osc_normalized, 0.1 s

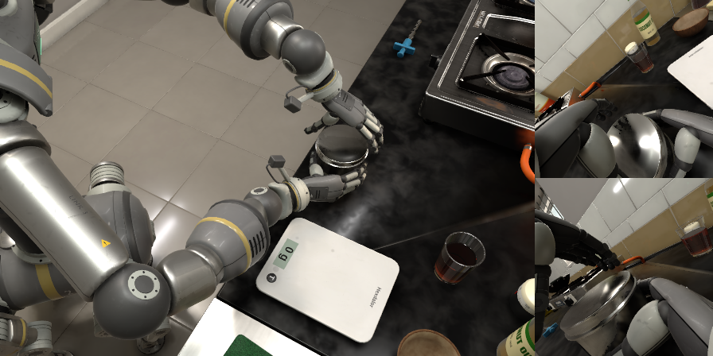R 711 -220 898, 58 78 -24, 81 -59 4, 81, tips 12 -10 103, 18 92 101, 4 91 105, -10 90 102, -23 85 87. L 710 -221 956, -4 2 -100, -82 56 4, 81, tips 13 26 93, 18 -105 94, 3 -106 95, -11 -106 92, -25 -102 73. Camera 421 -730 1623, 16 57 -81, 96 -28 -1

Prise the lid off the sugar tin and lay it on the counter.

[0.000, 0.000, 0.000, 0.000, 0.000, 0.000, -0.82, 0.000, 0.000, 0.000, 0.000, 0.000, 0.000, 0.000, 0.000, 0.000, 0.000, 0.000, 0.000, 0.000, 0.000, 0.000, -0.004, 0.002, -0.037, 0.000, 0.000, 0.000, -1.00, 0.000, 0.000, 0.000, 0.000, 0.000, 0.000, 0.000, 0.000, 0.000, 0.000, 0.000, 0.000, 0.000, 0.000, 0.000]
